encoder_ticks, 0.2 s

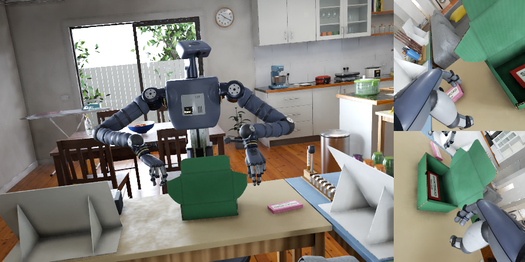R joints 38 57 -56 117 56 -43 -9, 494 -164 140, 25 1 -97, 51 85 14, 29, tips 15 25 124, 23 69 125, 6 69 125, -10 40 66, -21 39 59. L joints 19 52 -37 123 21 -79 59, 475 259 119, 1 0 -100, -99 -17 -1, 75, tips 15 -2 124, 24 -92 125, 6 -92 125, -10 -40 66, -21 -39 60. Torso joints 752. Base. Camera 1851 113 659, -98 -6 -21, -4 99 -9
2478,2701,1406,3374,2687,1554,1945,29,15,25,124,23,69,125,6,69,125,-10,40,66,-21,39,59,2260,2639,1627,3452,2287,1148,2721,75,15,-2,124,24,-92,125,6,-92,125,-10,-40,66,-21,-39,60,752,0,0,2048

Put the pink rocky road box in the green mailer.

2479,2701,1406,3375,2688,1552,1946,29,15,25,125,23,69,125,6,69,125,-10,40,66,-21,40,59,2225,2707,1673,3420,2330,1215,2724,75,15,-2,124,24,-92,125,6,-92,125,-10,-41,66,-21,-40,59,751,0,0,2048
